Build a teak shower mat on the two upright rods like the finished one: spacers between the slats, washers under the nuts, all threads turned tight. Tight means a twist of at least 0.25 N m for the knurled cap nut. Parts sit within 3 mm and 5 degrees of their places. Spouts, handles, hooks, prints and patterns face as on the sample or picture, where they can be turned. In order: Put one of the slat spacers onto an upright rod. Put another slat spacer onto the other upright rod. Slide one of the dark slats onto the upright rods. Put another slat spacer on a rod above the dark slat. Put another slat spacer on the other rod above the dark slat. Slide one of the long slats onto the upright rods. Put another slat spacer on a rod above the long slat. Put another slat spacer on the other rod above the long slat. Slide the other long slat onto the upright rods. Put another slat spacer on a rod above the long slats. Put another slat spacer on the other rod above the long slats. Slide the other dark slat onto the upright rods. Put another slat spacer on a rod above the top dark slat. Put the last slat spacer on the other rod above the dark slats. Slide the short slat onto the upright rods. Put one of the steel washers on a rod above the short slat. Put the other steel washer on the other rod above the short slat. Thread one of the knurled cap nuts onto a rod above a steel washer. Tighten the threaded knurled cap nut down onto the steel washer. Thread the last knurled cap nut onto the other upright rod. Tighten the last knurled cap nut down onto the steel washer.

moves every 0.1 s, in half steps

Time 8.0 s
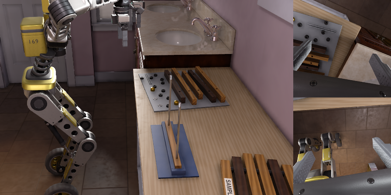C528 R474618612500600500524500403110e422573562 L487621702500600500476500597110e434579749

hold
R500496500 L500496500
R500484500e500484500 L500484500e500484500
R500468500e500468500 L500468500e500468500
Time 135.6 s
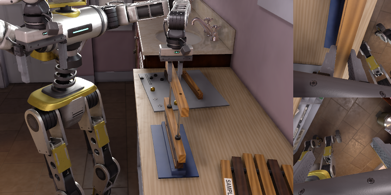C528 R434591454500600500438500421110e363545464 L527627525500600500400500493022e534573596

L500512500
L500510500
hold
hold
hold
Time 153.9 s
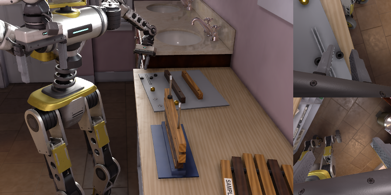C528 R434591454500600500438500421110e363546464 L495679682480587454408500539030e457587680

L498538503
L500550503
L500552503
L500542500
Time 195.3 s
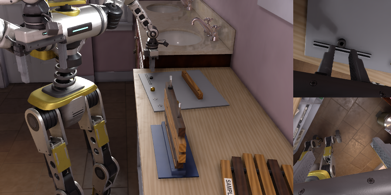C528 R434591454500600500438500421110e363545464 L509683685500600500521500402027e468568677

L501550498
L500552500e522534504
L500540500
L500526500
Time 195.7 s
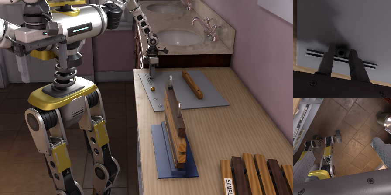C528 R434591454500600500438500421110e363545464 L509693685500600500521500402027e473575678

L500514500
L500506500
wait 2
L500500500
hold
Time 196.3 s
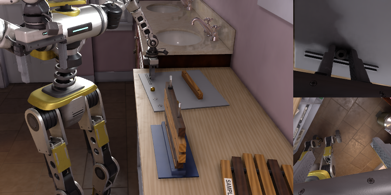C528 R434591454500600500438500421110e363545464 L509694685500600500521500402027e475576678

L500500500500500500487
hold
hold
hold
L500500500500500500493
L500500500500500500504
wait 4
L500482500
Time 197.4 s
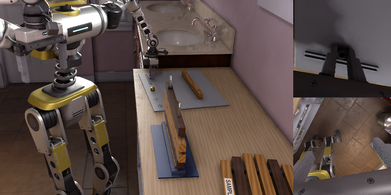C528 R434591454500600500438500421110e363545464 L509694685500600500521500402019e475576678

L501460498
L503436490500504500500
L506422475500510500500e466448492
L515430446499520502500e480454490
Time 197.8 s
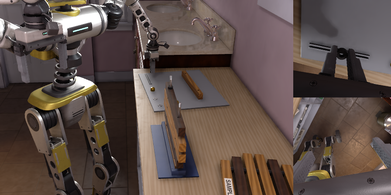C528 R434591454500600500438500421110e363545464 L510682683500600500517500402019e469567677

L525448419499530502500e503466490
L528462404500534500500
L528468401500536500500
L529468400499536502500
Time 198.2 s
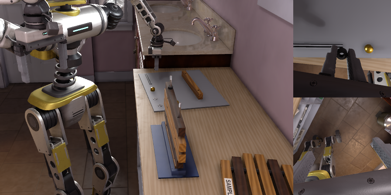C528 R434591454500600500438500421110e363545464 L516672664500600501493501400019e472561674

L529468400499536502500e525502496
L529468403498536499500e524508498
L529468403498536499500e530516500
L528470401500536500500
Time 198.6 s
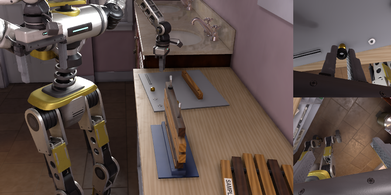C528 R434591454500600500438500421110e363545464 L522665642500600500466500406019e478562674

L531470401500536500500
L531468401499536502500
L529468403497536500500
L528468401498536499500
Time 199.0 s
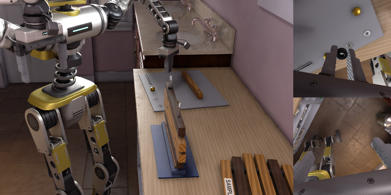C528 R434591454500600500438500421110e363545464 L529658621500600500442500418019e490569672

L528468401500536500500
L531468401500536500500
L531470401500536500500
L529470403500536500500
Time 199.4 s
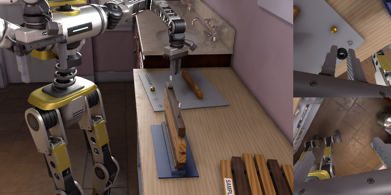C528 R434591454500600500438500421110e363545464 L535651599500600500422500437019e507583664

L528468401500536500500
L526468400500536500500
L523470401500536500500e565546411
L521470401498536499500
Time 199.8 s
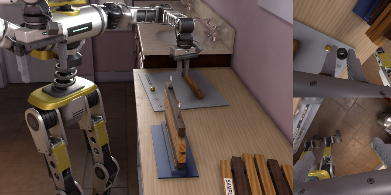C528 R434591454500600500438500421110e363545464 L541644578500600500408500461019e523596647

L517470403498538499500
L511472404500538500500
L508472404500536500500
L506474405500536500500e529484407
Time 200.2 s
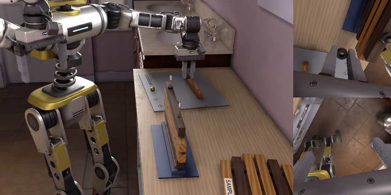C528 R434591454500600500438500421110e363545464 L544637557500600500401500488019e532600625

L502474407498538499500e523464415
L499474407498538499500e516466415
L493476408498536499500e510462413
L490476408500536500500e503464415
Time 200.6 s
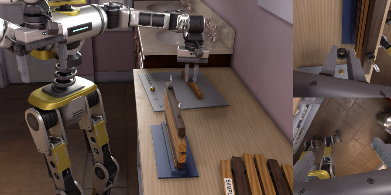C528 R434591454500600500438500421110e363545464 L544632536500600501401500516019e536593606

L486476411499536502500
L482478413497536500500
L480478413498538499500
L477480413498538499500
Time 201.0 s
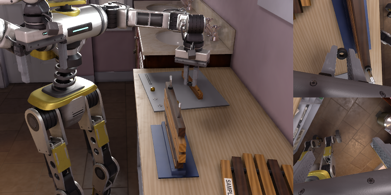C528 R434591454500600500438500421110e363545464 L540627517500600500410500543019e534588587

L474480414500536500500
L470482416500536500500
L469482420498534499500
L471486431498530499500
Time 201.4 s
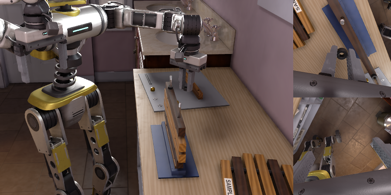C528 R434591454500600500438500421110e363545464 L534623499500600501424499565019e527584569

L474488444498524499500
L481492461500518500500
L489494477500510500500
L495498489500506500500
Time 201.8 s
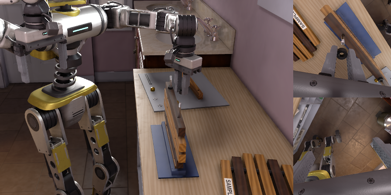C528 R434591454500600500438500421110e363545464 L530621490500600501434500575019e520581559

L499500494
hold
L500500500
hold
hold
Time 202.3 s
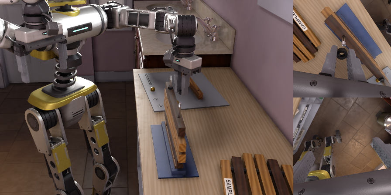C528 R434591454500600500438500421110e363545464 L530621489500600500435500576019e520581559

L498516503
L496532505
L498536503
L498528503
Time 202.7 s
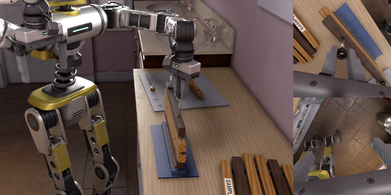C528 R434591454500600500438500421110e363545464 L529626490500600501435500576019e521584560

L499520502
L500516500
L500514500
L500516500
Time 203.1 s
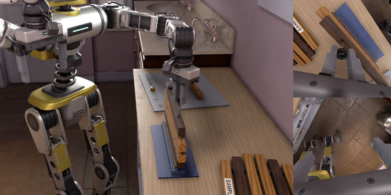C528 R434591454500600500438500421110e363545464 L529630490500600501435500576019e522586560

L500526500
L500540500
L500548500
L500548500
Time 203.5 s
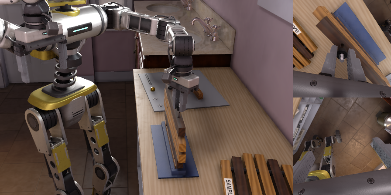C528 R434591454500600500438500421110e363545464 L529638490500600501435500576019e522590561

L500536500
L500524500
L500512500
hold
